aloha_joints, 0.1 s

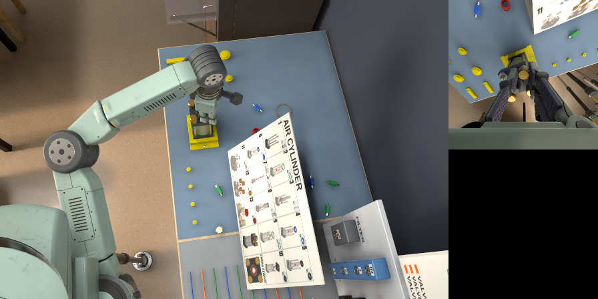R joints -104 107 77 85 73 104 36, 506 459 1002, 0 0 -100, -36 -93 0, 20. Torso joints 618. Base. Camera 466 32 1938, 7 32 -95, 99 -14 2
[-1.808, 1.867, 1.336, 1.485, 1.282, 1.821, 0.620, 0.16, 0.618, 0.000, 0.000, 0.000]

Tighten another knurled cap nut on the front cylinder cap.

[-1.806, 1.870, 1.334, 1.485, 1.280, 1.824, 1.124, 0.11, 0.617, 0.000, 0.000, 0.000]
